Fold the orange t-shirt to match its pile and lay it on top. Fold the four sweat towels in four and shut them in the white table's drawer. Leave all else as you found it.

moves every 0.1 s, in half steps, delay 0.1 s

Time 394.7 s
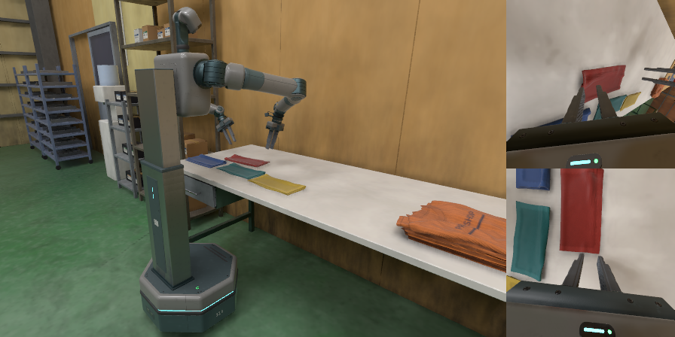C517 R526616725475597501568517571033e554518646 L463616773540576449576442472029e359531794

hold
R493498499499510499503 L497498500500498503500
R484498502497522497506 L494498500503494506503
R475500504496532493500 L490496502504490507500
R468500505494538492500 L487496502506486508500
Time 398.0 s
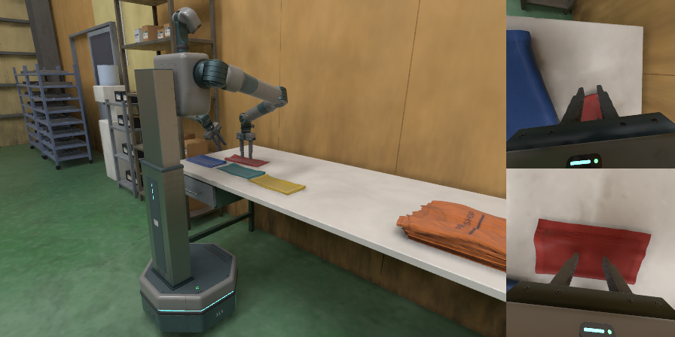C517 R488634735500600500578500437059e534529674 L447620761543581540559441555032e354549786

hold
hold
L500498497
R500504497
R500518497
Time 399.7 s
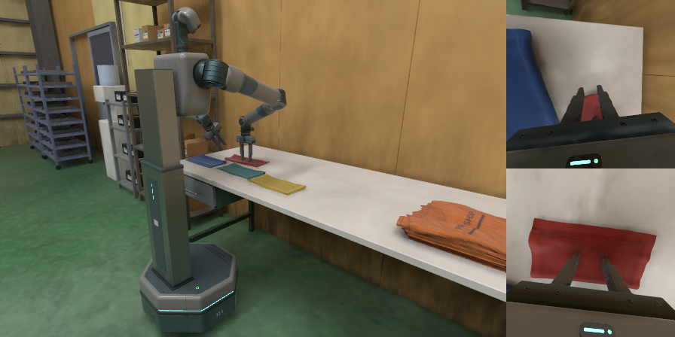C517 R488639735500600500578500437058e532533674 L447620761543581540559441556032e354549786

hold
hold
R500504497500500500494
hold
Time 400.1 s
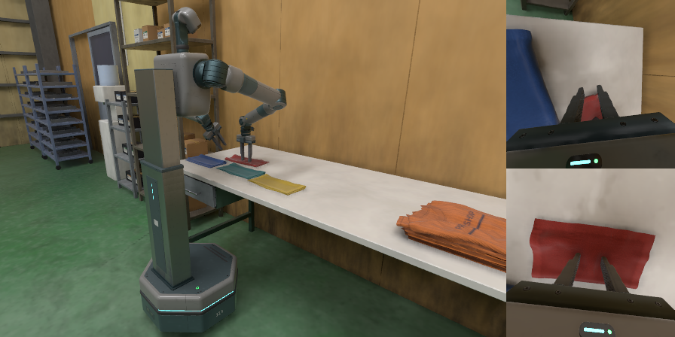C517 R488639735500600500578500437045e532533674 L447620761543581540559441556032e354549786

hold
hold
R501504496500500500493
hold
hold
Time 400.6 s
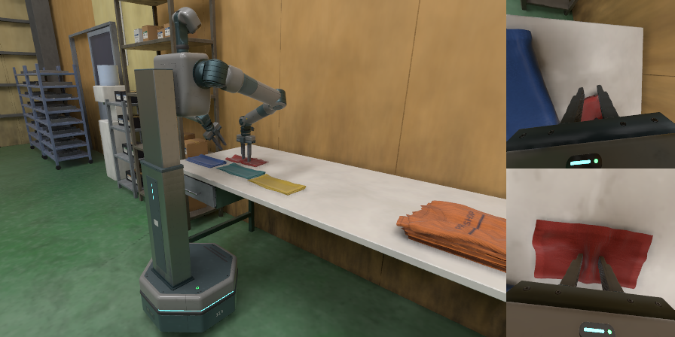C517 R488639735500600500578500437038e532533674 L447620761543581540559441556032e354549786

hold
R501504496500500500494
hold
hold
hold
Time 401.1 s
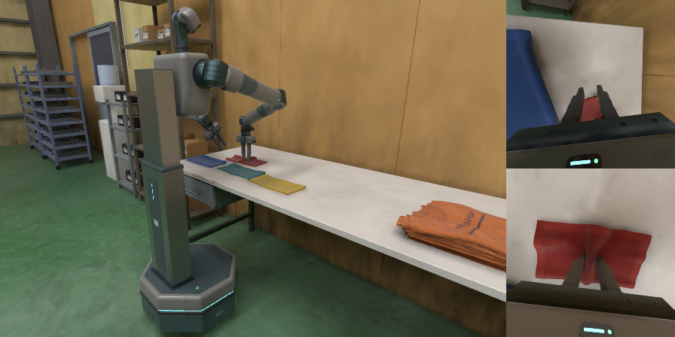C517 R488639735500600500578500437032e532533674 L447620761543581540559441556032e354549786

R500504497500500500494
hold
hold
hold
R501502496500500500493
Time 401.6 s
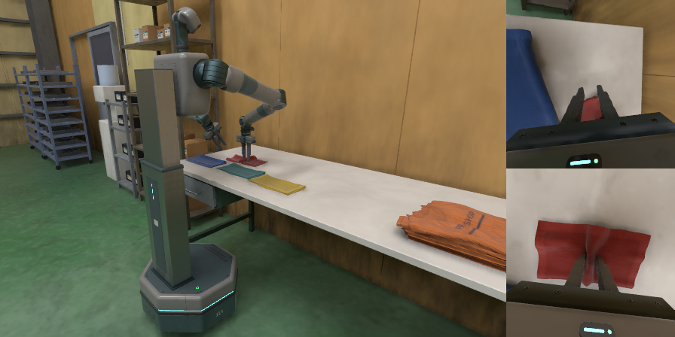C517 R488639735500600500578500437027e532533674 L447620761543581540559441556032e354549786

hold
R501504496
hold
R501504496500500500493
hold
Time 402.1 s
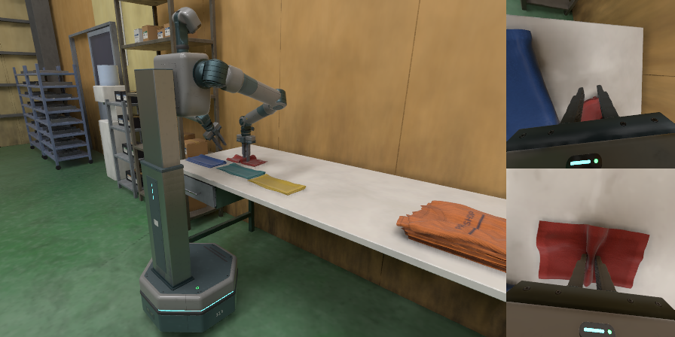C517 R488639735500600500578500437021e532533674 L447620761543581540559441556032e354549786

hold
hold
R501504496499500499494
hold
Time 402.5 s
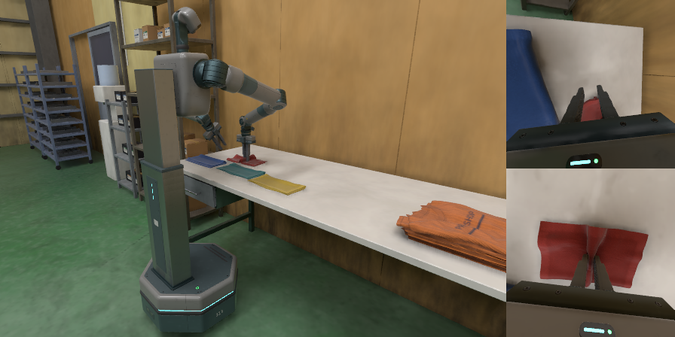C517 R488639735500600501578500437011e533533674 L447620761543581540559441556032e354549786

hold
R501504496500500500500
R501504496500500500494
R501504496500500500494
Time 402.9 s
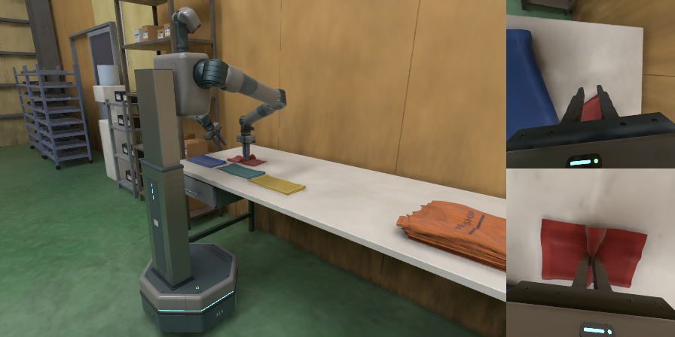C517 R488639735500600500578500437009e532533674 L447620761543581540559441556032e354549786

R501504496500500500495
R501504496500500500495
R501504496500500500495
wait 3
R501482496499500499500
R501458496
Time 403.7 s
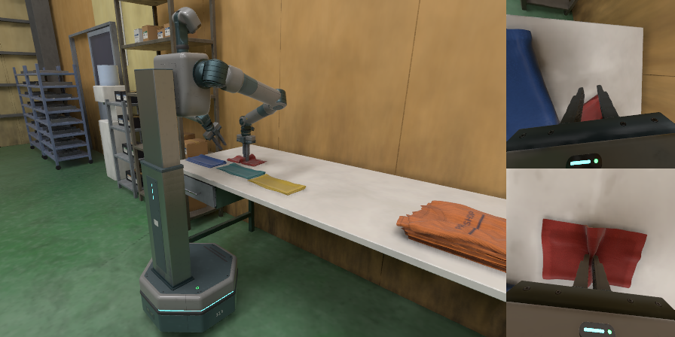C517 R487639735500600501578501437009e533533674 L447620761543581540559441556032e354549786

R500434497
R498420496
R498412496
R498412496
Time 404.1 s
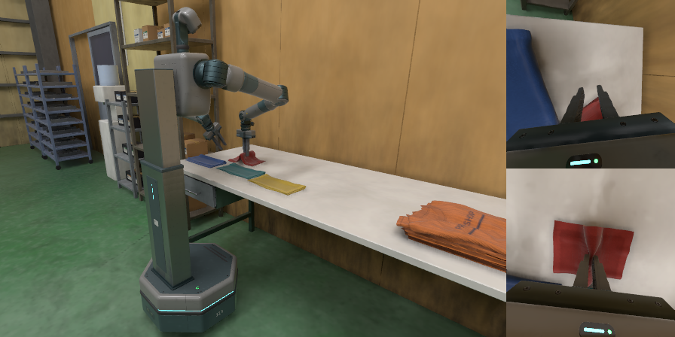C517 R487627735500600500578500437009e536525674 L447620761543581540559441556032e354549786

R501412496
R503414494e516444498
R505414491e514438500
R510416487499504499500e517440494
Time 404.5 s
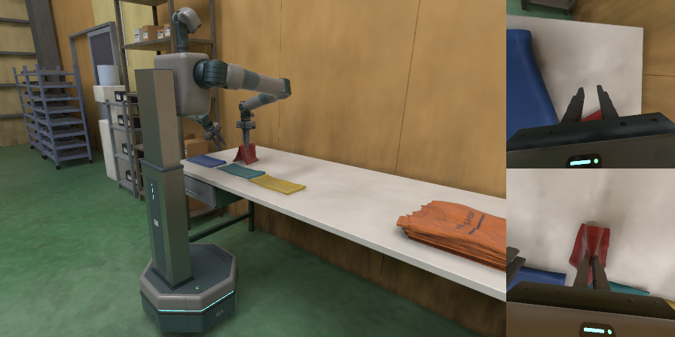C517 R488612735500600500578500437009e539515673 L447620761543581540559441556032e354549786

R516420474499510499500
R522430463500518500500
R524444457500520500500
R523458458500520500500
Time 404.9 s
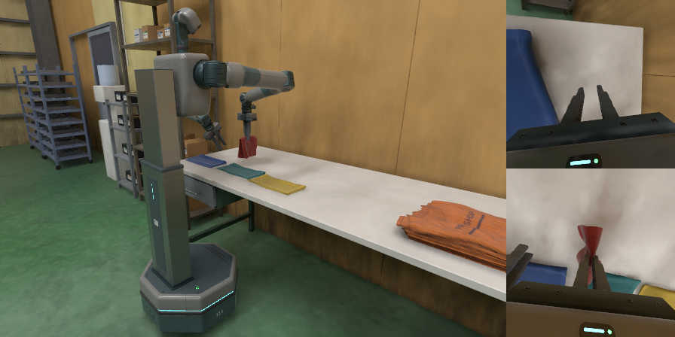C517 R491601731501600500574500433009e542508670 L447620761543581540559441556032e354550786

R515474473500514500500
hold
R500496494
hold
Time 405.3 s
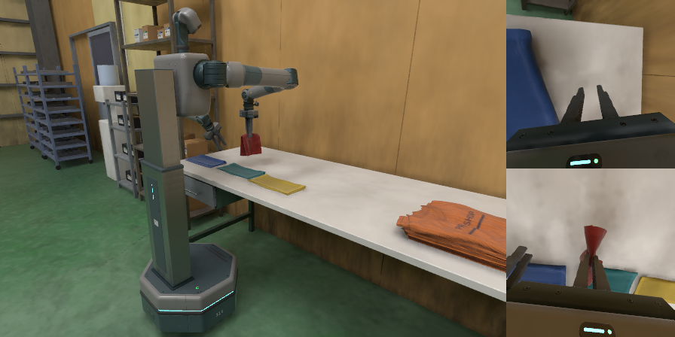C517 R493597727501600500569500428009e546505665 L447620761543581540559441556032e354550786

R500500497500502500500
hold
hold
hold
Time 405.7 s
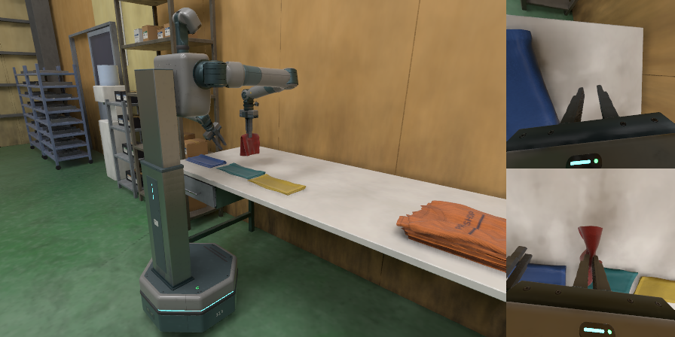C517 R493597727501600500569500427009e546505665 L447620761543581540559441556032e354550786

hold
hold
hold
hold
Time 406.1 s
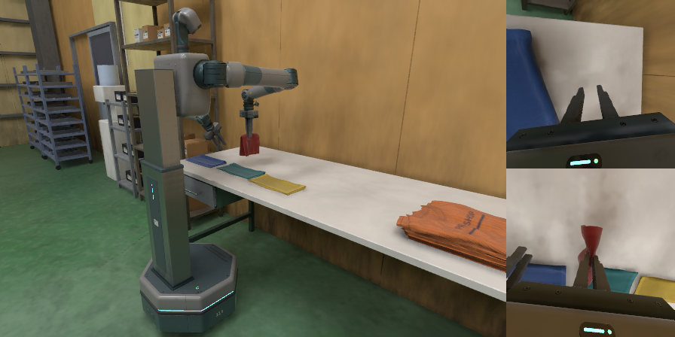C517 R493597727501600500569500427009e546505665 L447620761543581540559441556032e354550786

hold
hold
hold
hold
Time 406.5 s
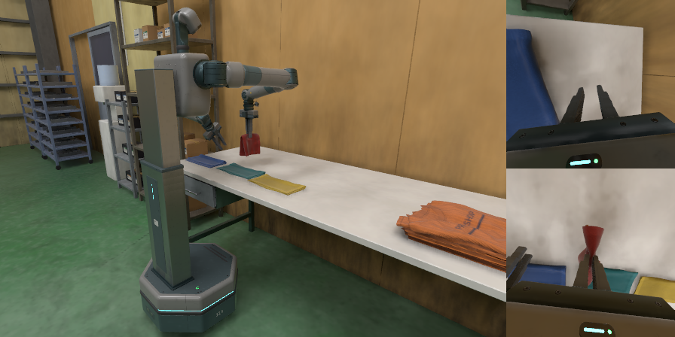C517 R493597727501600500569500427009e546505665 L447620761543581540559441556032e354550786

hold
hold
hold
hold
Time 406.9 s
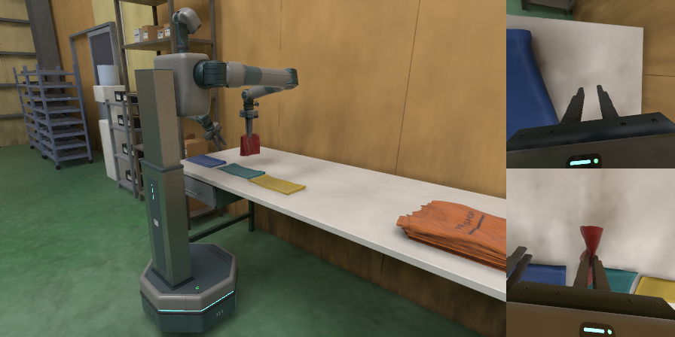C517 R493597727501600500569500427009e546505665 L447620761543581540559441556032e354550786

hold
hold
B499500500
B492499500
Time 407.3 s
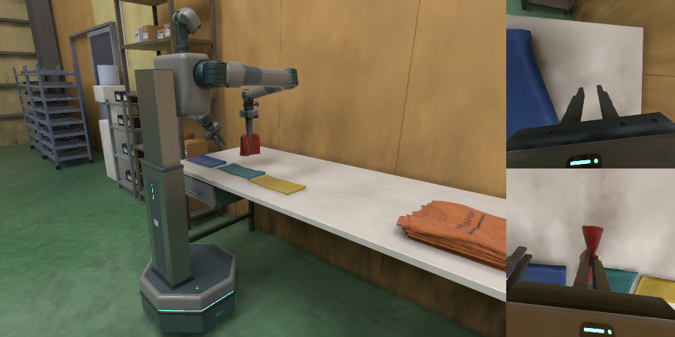C517 R493597727501600500569500427009e546505665 L447621761543581540559441556032e354550786

B481498501
B469498501
R494492489 B458497501
B448496501
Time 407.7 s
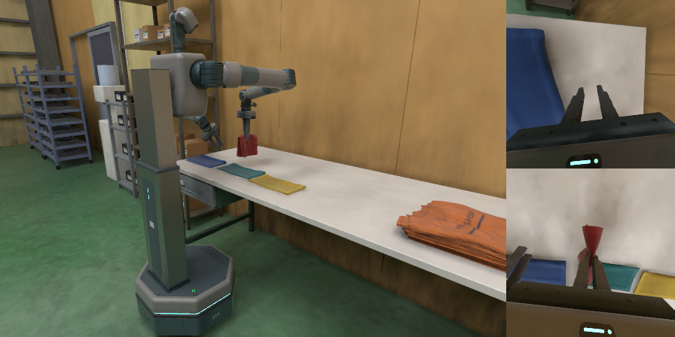C517 R487597721500600500569500427009e541505660 L441621755542581540559442556032e349550780

B441495502
B436495502
B434495502
B434495502
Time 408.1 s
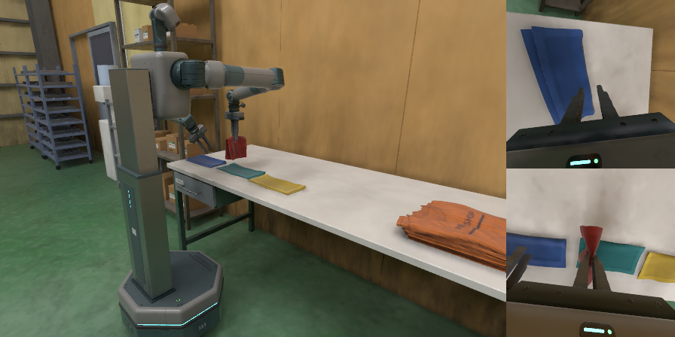C517 R469597701501600500569500428009e525505643 L423620735542581541558441556032e332550762

B436495502
B439495502
B445495502
B454496501
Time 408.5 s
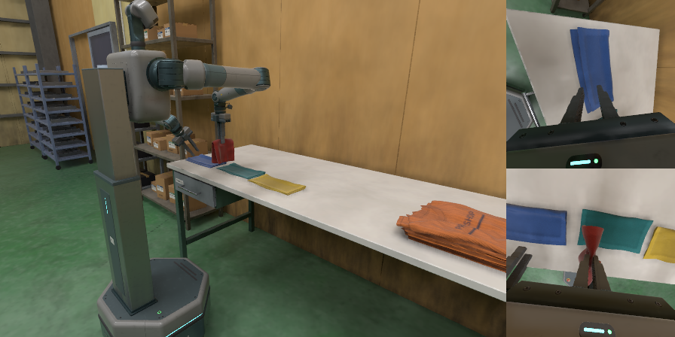C517 R450597682501600500569500428009e507505623 L404620716542581541558441556032e313550742

B464497501
B475498501
B487499501
hold
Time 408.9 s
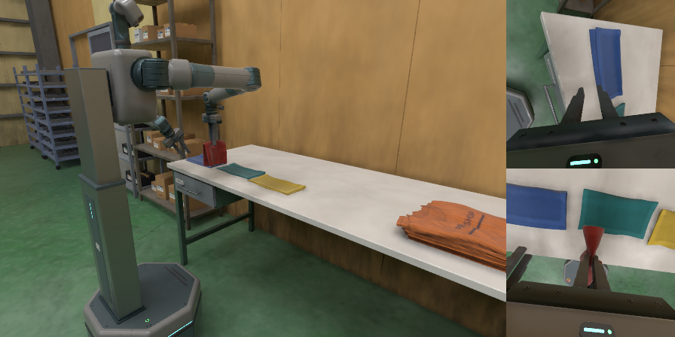C517 R441597671501600500570500428009e495505611 L395620705542581541558441557032e302550728

hold
hold
hold
hold
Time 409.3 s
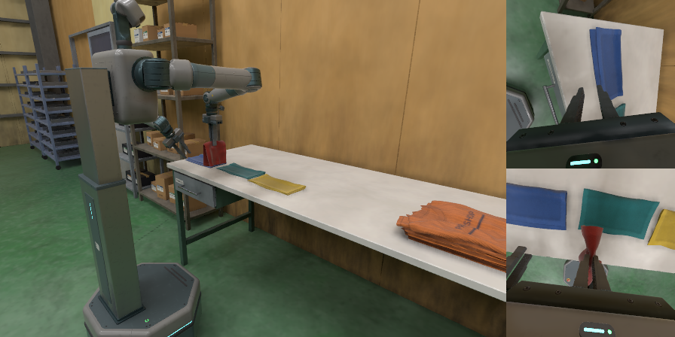C517 R442597672500600500570500428009e495505611 L395621706542581541558441557032e302550729

hold
hold
hold
hold
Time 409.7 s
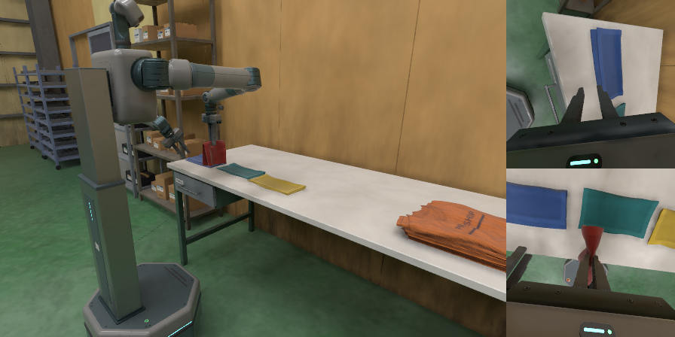C517 R441597672501600500570500428009e495505611 L395620705542581541558441557032e301550728

hold
hold
hold
hold
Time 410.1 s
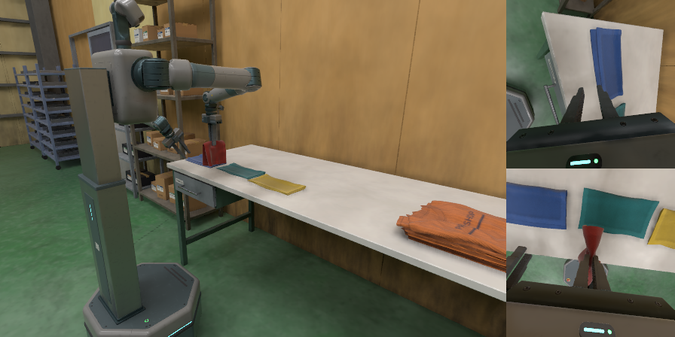C517 R441597672501600500570500428009e495505611 L395620705542581541558441557032e301550728

hold
hold
hold
hold
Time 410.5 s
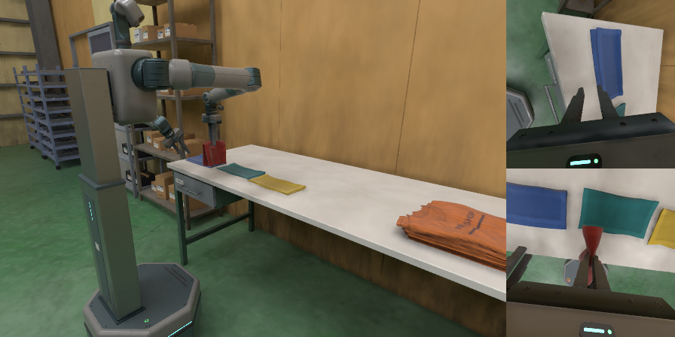C517 R441597672501600500570500428009e495505611 L395621705542581541558441557032e301550728

hold
hold
hold
hold
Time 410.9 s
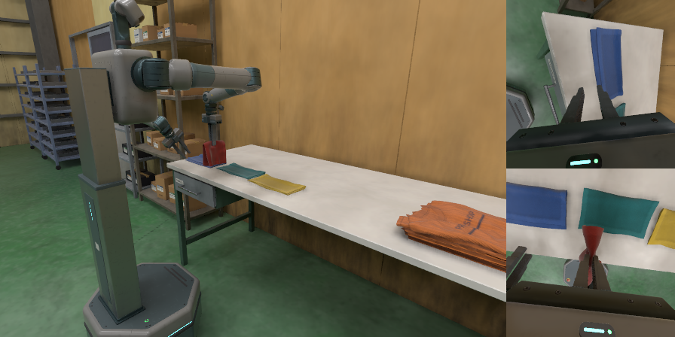C517 R441597672501600500570500428009e495505611 L395620705542581541558441557032e301550728

hold
hold
L497498494
L486500475501500499500
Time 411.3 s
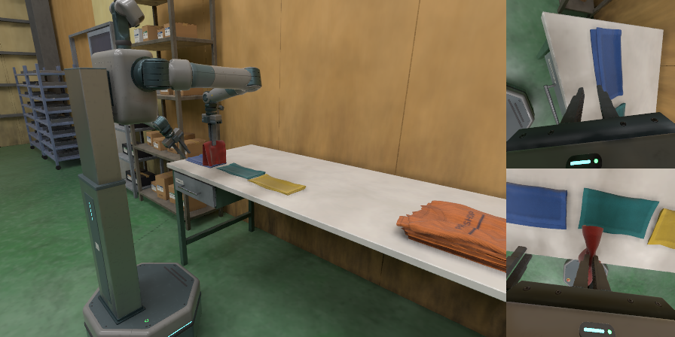C517 R441597672501600500570500428009e495505611 L395620705542581541558441557032e301550728

L471502449501500499497
L459508421503500497500
L455516403504500496500
L460532397506500494500
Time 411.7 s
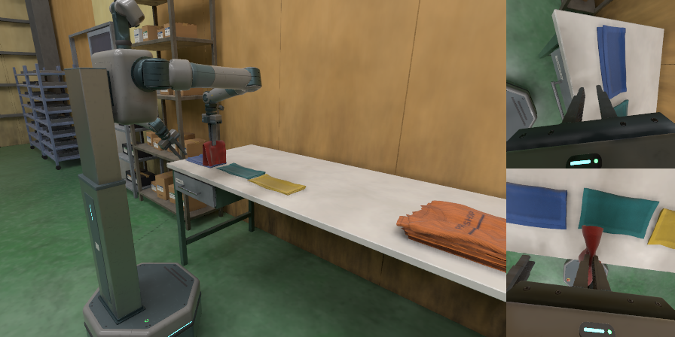C517 R441597672501600500570500428009e495505611 L389622695543580542557440556029e300556724

L472548400507500493500e513582443
L485568410507500493500e520580442
L496582421506500494500
L506596436504500496500
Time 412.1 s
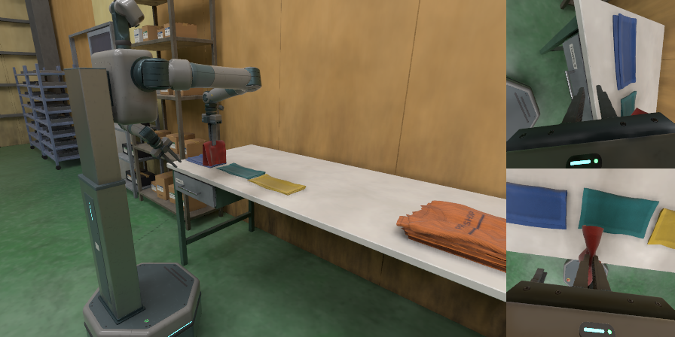C517 R441597672501600500570500428009e495505611 L385630681546577545555436554029e302567717

L516604452504500496500
L522610469e528548457
L527610481e532538464
L528596494e531528474
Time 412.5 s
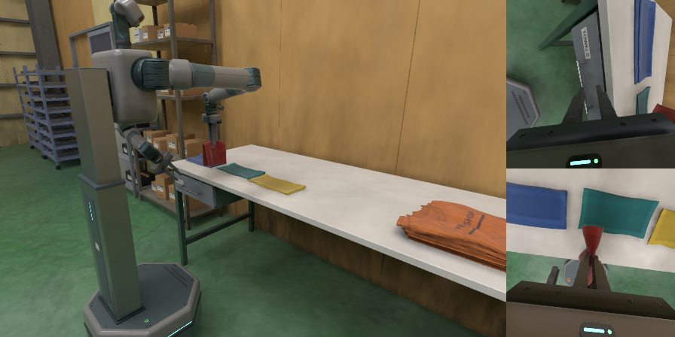C517 R441597672501600500570500428009e495505611 L389651673548574547553433552029e307580706

L525578500500500500500e525520480
L516548501
L507522501
hold
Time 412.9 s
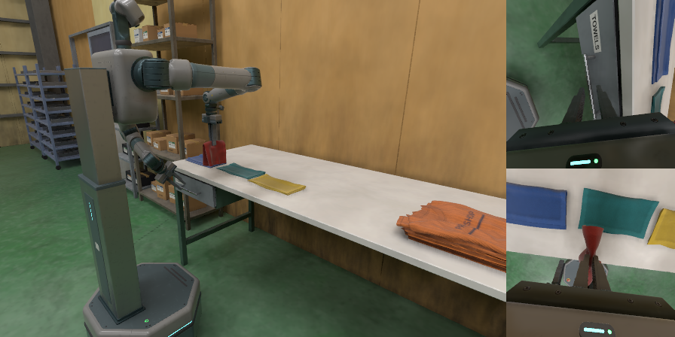C517 R441597672501600500570500428009e495505611 L392661673548574547553433552029e309582703

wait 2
L500500500
L503504503
L504508504
L507508504
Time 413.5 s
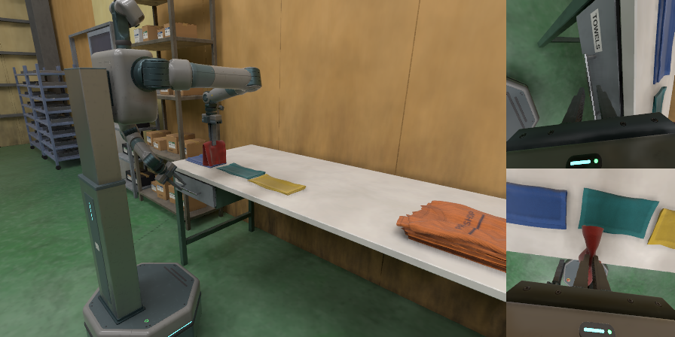C517 R441597672501600500570500428009e495505611 L392662673548574547553433552029e310582703

L507510504
L507508504
L507510504
L506510506
